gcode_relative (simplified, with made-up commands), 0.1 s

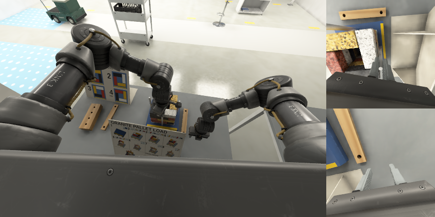R 342 -201 78, 0 0 -100, -15 -99 0, 50. L 428 21 224, 0 0 -100, -90 43 0, 11. Base. Camera 118 3 799, 52 2 -86, 4 -100 0

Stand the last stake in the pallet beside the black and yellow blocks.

T2 G91 G1 X0.0 Y0.0 Z0.0 A0.0 B0.0 C0.0 S0.1
